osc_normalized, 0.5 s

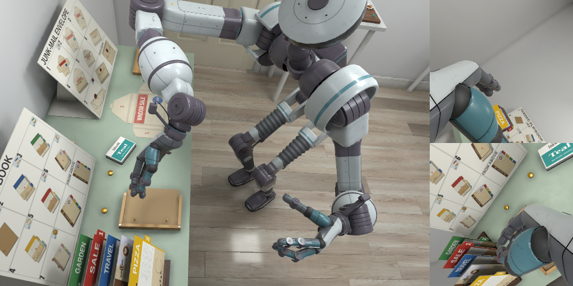R 797 147 993, 59 76 -27, 28 -51 -82, 7, tips 26 68 144, 30 98 155, 5 93 154. L 515 418 1033, 65 -76 8, -75 -65 -13, 119, tips 21 13 152, 30 -130 154, 6 -130 154. Base. Camera 928 509 1773, -41 -42 -81, -84 52 15

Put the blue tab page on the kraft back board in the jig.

[0.195, -0.171, 0.081, -0.604, -0.384, 0.017, 0.88, 0.000, 0.000, 0.000, 0.000, 0.000, 0.000, 0.000, 0.000, 0.000, 0.000, 0.000, 0.000, 0.000, 0.000, 0.000, -1.00, 0.000, 0.000, 0.000, 0.000, 0.000, 0.000, 0.000, 0.000, 0.000, 0.000, 0.000, 0.000]
